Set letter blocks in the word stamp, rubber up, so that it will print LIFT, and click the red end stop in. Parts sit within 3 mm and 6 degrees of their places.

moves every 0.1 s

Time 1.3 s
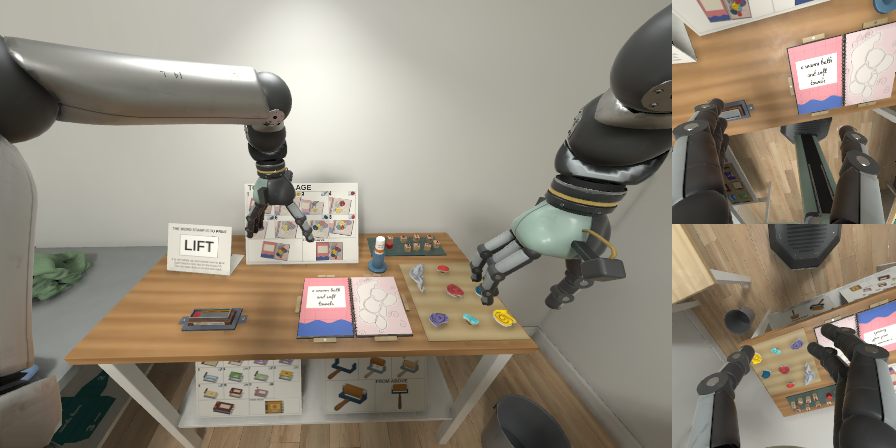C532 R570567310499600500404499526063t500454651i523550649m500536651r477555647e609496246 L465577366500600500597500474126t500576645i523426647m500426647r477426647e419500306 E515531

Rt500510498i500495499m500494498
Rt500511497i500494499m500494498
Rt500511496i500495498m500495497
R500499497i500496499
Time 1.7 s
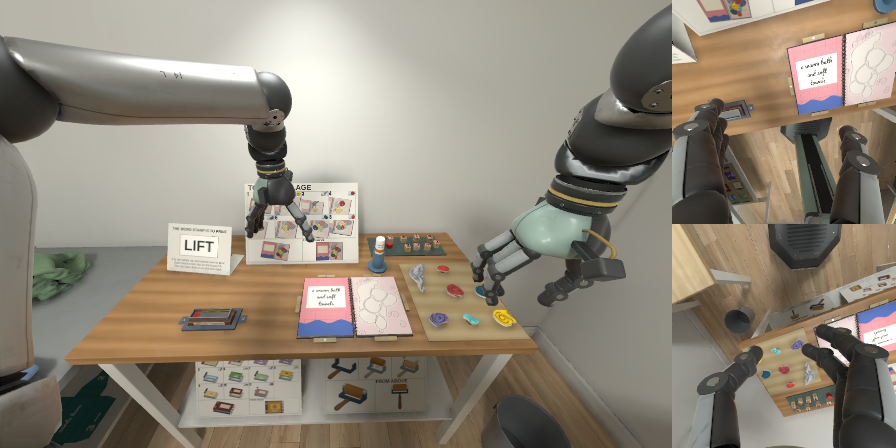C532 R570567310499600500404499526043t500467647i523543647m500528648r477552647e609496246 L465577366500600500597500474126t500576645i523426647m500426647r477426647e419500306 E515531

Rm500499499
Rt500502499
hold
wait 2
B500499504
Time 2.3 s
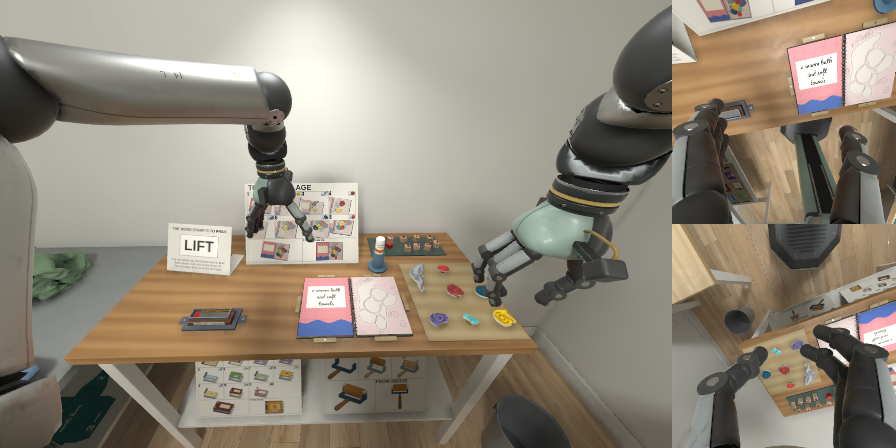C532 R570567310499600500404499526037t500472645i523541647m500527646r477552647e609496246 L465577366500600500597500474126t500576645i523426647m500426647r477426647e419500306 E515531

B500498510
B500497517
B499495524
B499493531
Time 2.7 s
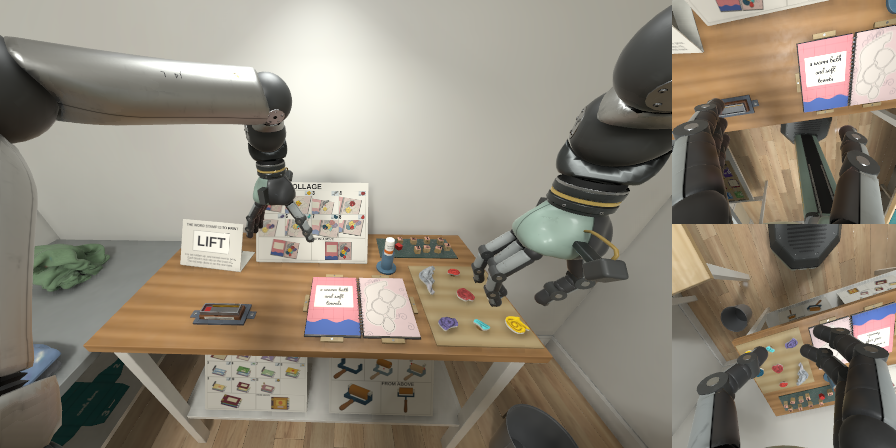C532 R570567310499600500404499526037t500472645i523541647m500527646r477552647e609496244 L465577366500600500597500474126t500576645i523426647m500426647r477426647e420500307 E515531

B499492538
L500499498 B500492543
B500490548
B500489555
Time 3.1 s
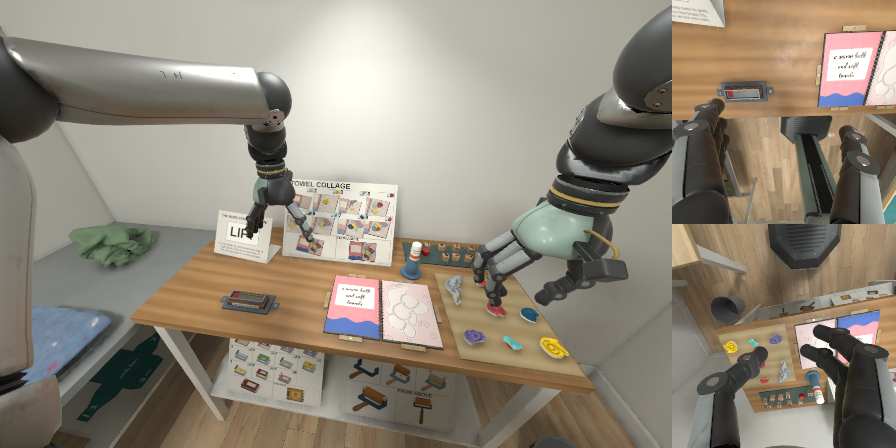C532 R570567310499600500404499526037t500472645i523541647m500527646r477552647e609496244 L465577366500600500597500474126t500576645i523426647m500426647r477426647e421500308 E515531

B499488560
B499487564
R499499498 B499486568
B499485573
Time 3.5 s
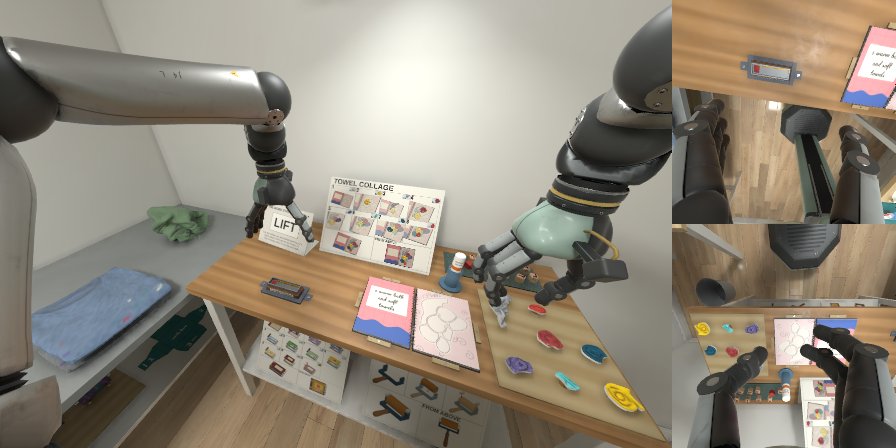C532 R570567310499600500404499526037t500472645i523541647m500527646r477552647e609496243 L465577366500600500597500474126t500576645i523426647m500426647r477426647e421500308 E515531

B500485576
B500484578
B500483582
B499483583
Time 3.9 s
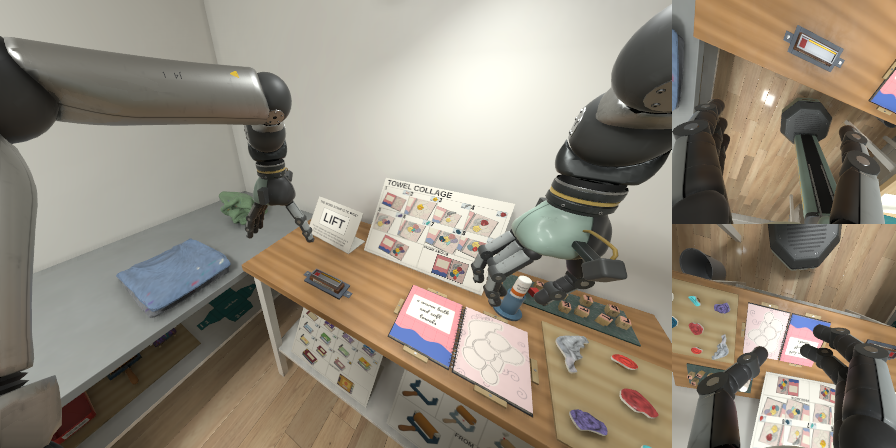C532 R570567310499600500404499526037t500472645i523541647m500527646r477552647e609496243 L465577366500600500597500474126t500576645i523426647m500426647r477426647e421500308 E515531

B499483584
B499483584
B500483584
B500483585
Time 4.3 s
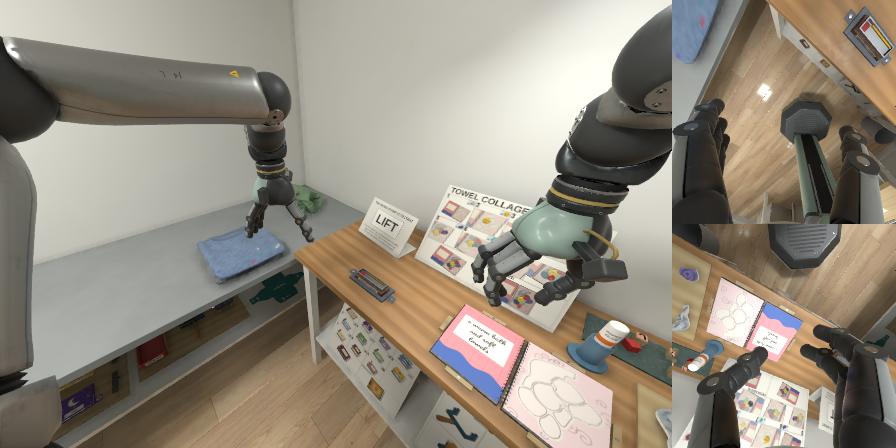C532 R570567310499600500403499526037t500472645i523541647m500527646r477552647e609496243 L465577366500600500597500474126t500576645i523426647m500426647r477426647e421500309 E515531

B500484581
B499484580
B499484580
B499485575
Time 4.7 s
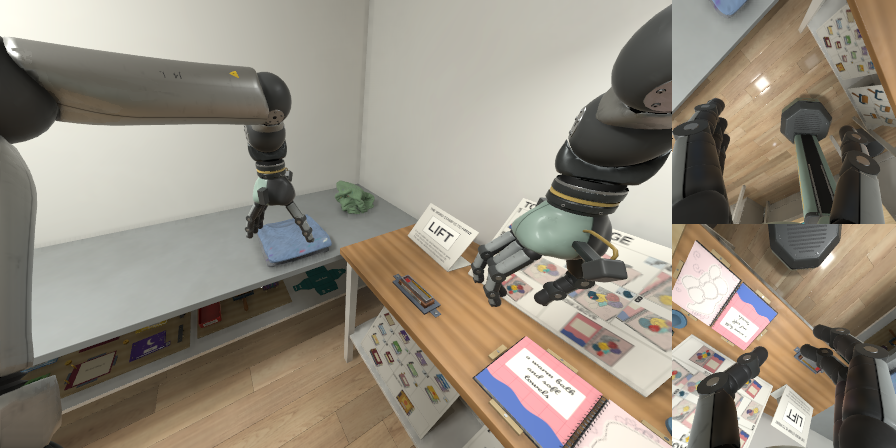C532 R570567310499600500404499526037t500472645i523541647m500527646r477552647e609496243 L465577366500600500597500474126t500576645i523426647m500426647r477426647e421500308 E515531

B500485573
B500486568
B499487564
B499488559
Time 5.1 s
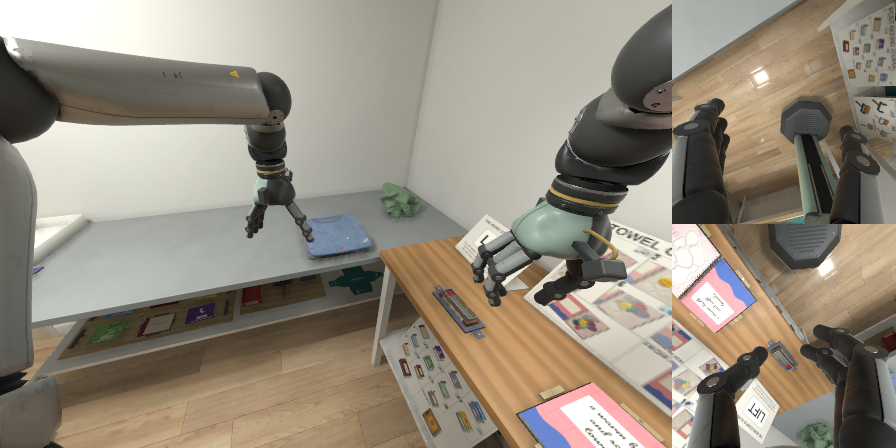C532 R570567310499600500404499526037t500472645i523541647m500527646r477552647e609496244 L465577366500600500597500474126t500576645i523426647m500426647r477426647e420500308 E515531

B499489554
B500490548
B500492542
B500493537
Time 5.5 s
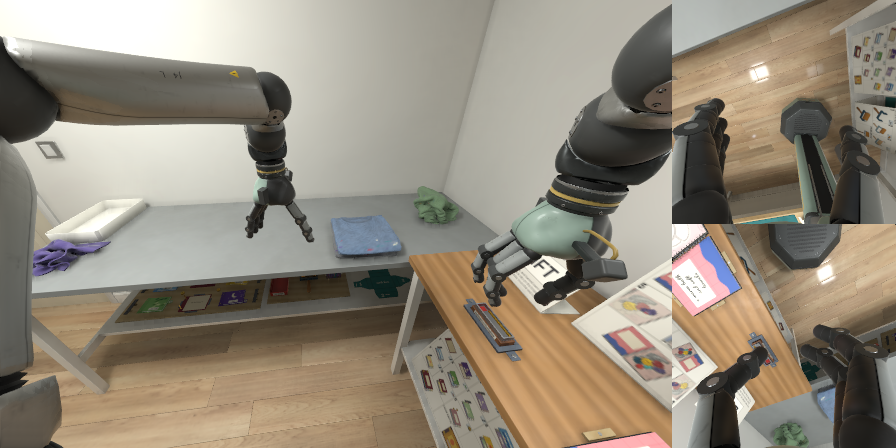C532 R570567310499600500404499526037t500472645i523541647m500527646r477552647e609496245 L465577366500600500597500474126t500576645i523426647m500426647r477426647e420500307 E515531

B499494530
B499495523
B500497517
B500498510
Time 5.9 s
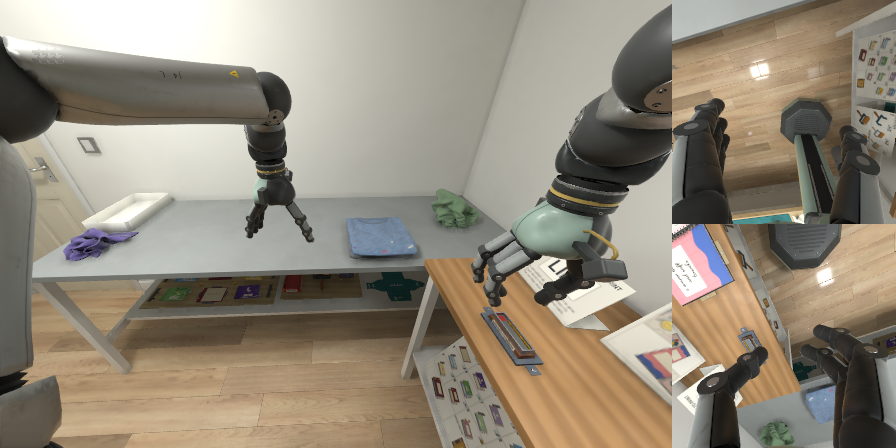C532 R570567310499600500404499526037t500472645i523541647m500527646r477552647e609496246 L465577366500600500597500474126t500576645i523426647m500426647r477426647e419500306 E515531

hold
hold
hold
hold
hold
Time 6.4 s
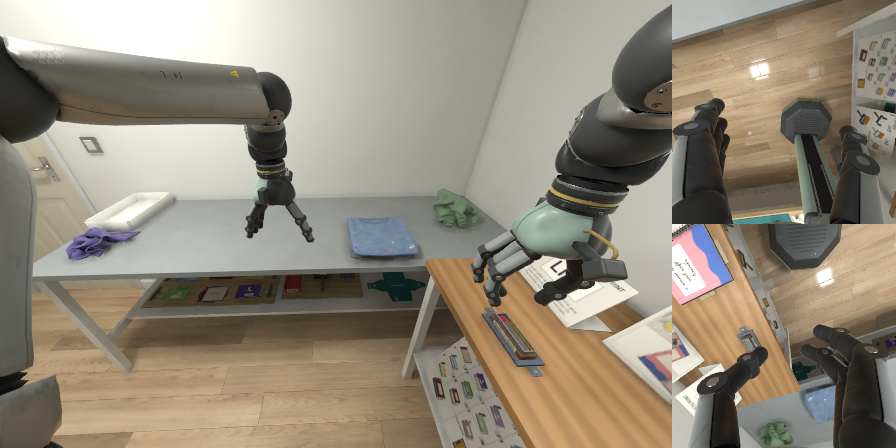C532 R570567310499600500404499526037t500472645i523541647m500527646r477552647e609496246 L465577366500600500597500474126t500576645i523426647m500426647r477426647e419500306 E515531

E491500
E470501
E441501
E409502
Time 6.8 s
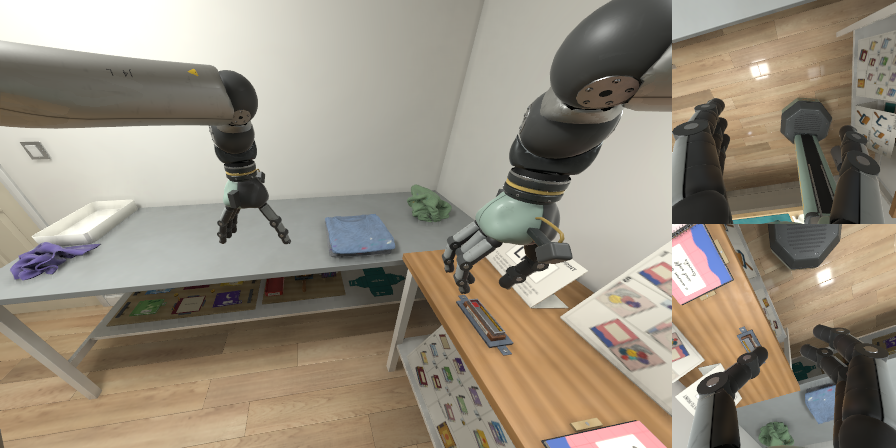C532 R557567319499600500401499512037t500472645i523541647m500527646r477552647e605496262 L445577359500600500599500489126t500576645i523426647m500426647r477426647e408500293 E507531

E381502
E359503
E345503
E340503
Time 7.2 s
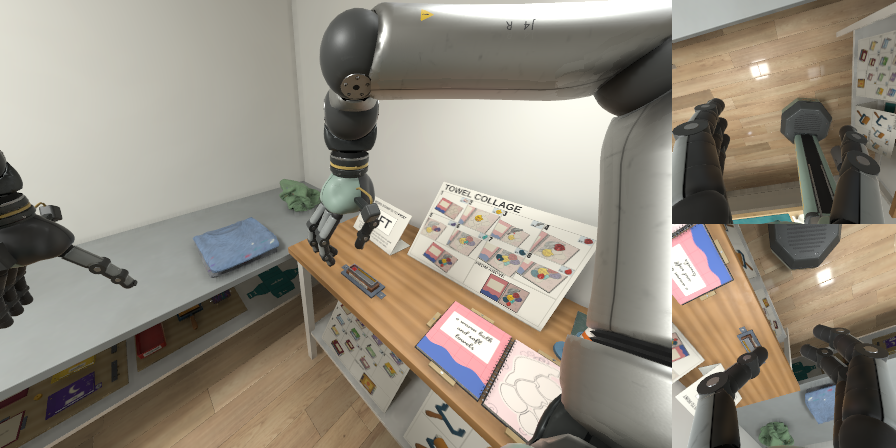C532 R504567336500600499408499461037t500472645i523541647m500527646r477552647e574496310 L387577315500600500592500539126t500576645i523426647m500426647r477426647e388500239 E477532

E344503
E358503
E381503
E409502
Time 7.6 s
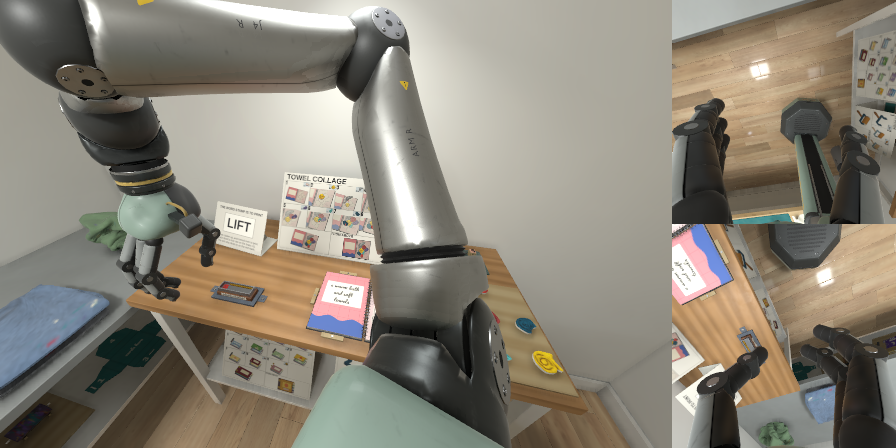C533 R439567317500600499449499414037t500472645i523541647m500527646r477552647e511496339 L357577231500600500551500586126t500576645i523426647m500426647r477426647e403499171 E441533

E442501
hold
hold
hold
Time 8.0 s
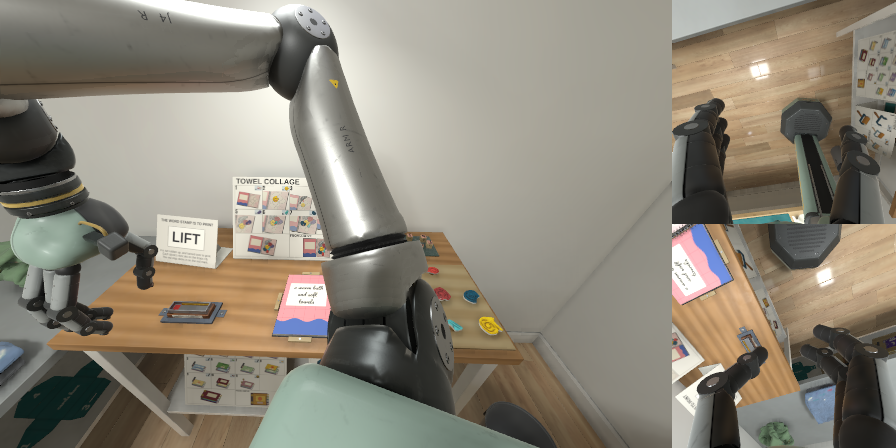C533 R422567304500600499467499405037t500472645i523541647m500527646r477552647e488496339 L359577203500600500532500595126t500576645i523426647m500426647r477426647e416499153 E429533

hold
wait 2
R507501506e507498501
R513502515e518496503
R523504527e531495506
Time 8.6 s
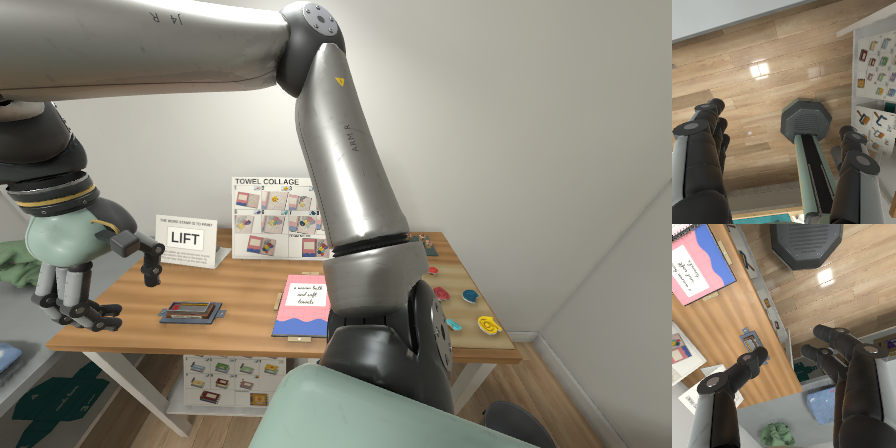C533 R424567307500600499468500405037t500472645i523541647m500527646r477552647e492495340 L359577203500600500532500595126t500576645i523426647m500426647r477426647e417499153 E429533

R531506536e542495507
R538507542e549494504
R541508546e550498504
R543508546e548503503
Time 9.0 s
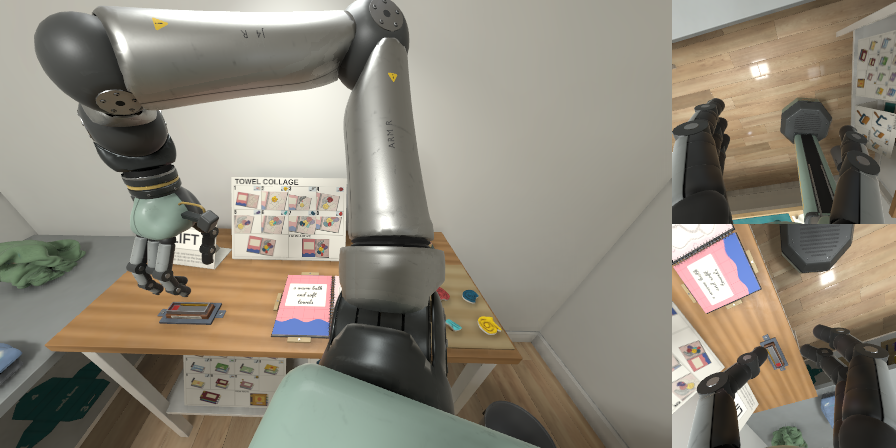C533 R439571324500600499468499405037t500472645i523541647m500527646r477552647e513493342 L359577203500600500532500595126t500576645i523426647m500426647r477426647e416499153 E429533

R544508545e546504499
R546508544501501499500e544505497
R548508542e542503492
R550508541e541502488
